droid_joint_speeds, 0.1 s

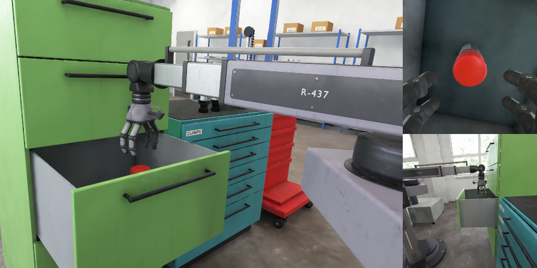R joints 44 109 109 0 -90 -104, 550 -486 768, 0 0 -100, 50 86 0, 80, tips 18 -48 147, 18 48 146, -18 48 146, -18 -48 146. Torso joints 684. Camera 367 402 1047, -1 -97 -24, -100 0 7

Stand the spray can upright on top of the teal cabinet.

[0.00, 0.000, 0.000, 0.00, 0.00, 0.00, 0.37, 0.000, 0.000, 0.000, 0.000, 0.000, 0.000, 0.000, 0.000, 0.000, 0.000, 0.000, 0.000, -0.099]
